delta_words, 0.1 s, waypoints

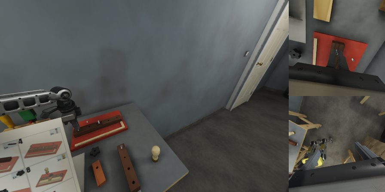R 494 41 31, 0 100 0, 96 0 -29, 110. L -377 410 388, 0 100 1, -49 -1 87, 10. Base. Head 17 29. Camera 484, 0 48 88, 100 0 0

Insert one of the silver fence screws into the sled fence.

R right 0 L right 1 down 7 close 9 B500500500 E496500
